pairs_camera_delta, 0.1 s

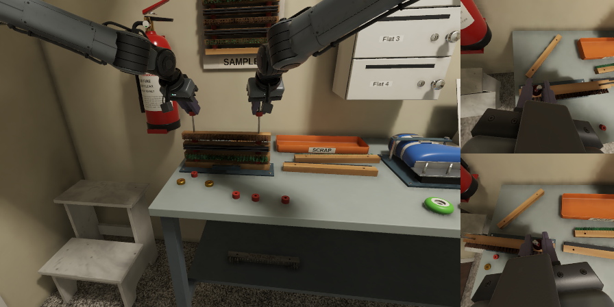R 91 -142 755, -6 40 91, 99 -8 10, 21. L -124 -147 783, 28 42 87, 92 14 -36, 21. Base. Camera 402, -3 -91 -41

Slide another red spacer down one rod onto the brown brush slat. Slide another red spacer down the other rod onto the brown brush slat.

R: position x=+1 y=+31 z=+14 rotation rx=-0.4 ry=-0.1 rz=+0.2 grip=-9 | L: position x=+1 y=+30 z=+14 rotation rx=-0.1 ry=+0.0 rz=+0.1 grip=-9 | base forward=+0 left=+0 turn_left=+0.0
